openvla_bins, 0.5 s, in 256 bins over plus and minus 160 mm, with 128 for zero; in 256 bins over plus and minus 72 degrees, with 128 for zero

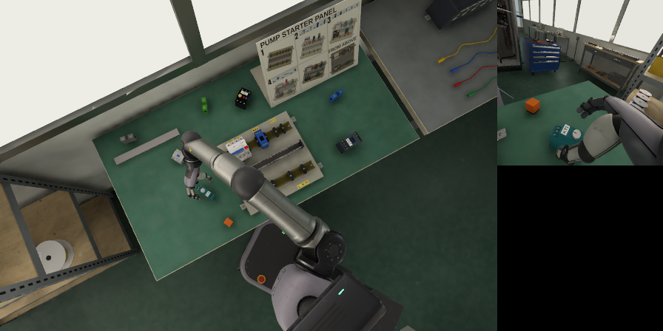R -162 84 1100, 44 47 77, -62 78 -13, 60, tips 13 3 104, 20 75 105, 5 75 105, -8 34 56. Base. Camera 1204, 0 -16 -99

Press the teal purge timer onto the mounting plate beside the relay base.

126 131 131 127 128 124 190 128 128 128 128 128 128 128 128 128 128 128 128 128 128 128
